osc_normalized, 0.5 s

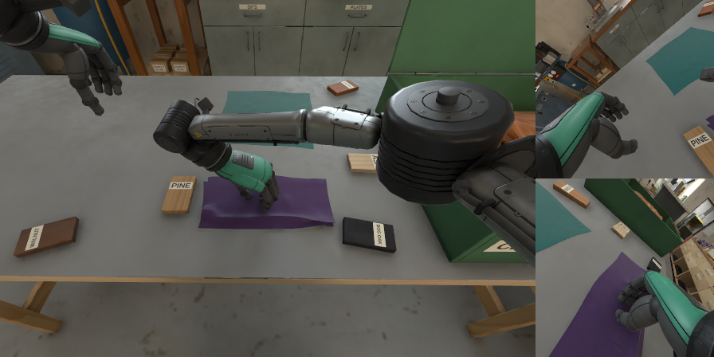R 485 24 816, 0 -4 -100, 0 -100 4, 14, tips 14 30 124, 21 59 126, 4 60 126, -13 62 121, -28 66 109. L 568 295 998, 0 1 -100, -100 0 0, 50, tips 15 -14 125, 21 -79 126, 4 -79 125, -12 -80 122, -28 -81 109. Base. Head 0 38. Camera 167 0 1234, 66 0 -75, 0 -100 0

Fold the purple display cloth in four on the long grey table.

[0.001, 0.038, -0.004, 0.000, 0.000, 0.000, 1.00, 0.006, 0.035, -0.001, 0.000, -0.046, 0.000, 0.000, -0.046, -0.004, 0.000, -0.048, 0.001, 0.004, -0.056, 0.000, 0.000, 0.000, 0.000, 0.000, 0.000, 0.000, -0.04, 0.000, 0.000, 0.000, 0.000, 0.000, 0.000, 0.000, 0.000, 0.000, 0.000, 0.000, 0.000, 0.000, 0.000, 0.000, 0.000, 0.000, 0.000, 0.000, 0.000]
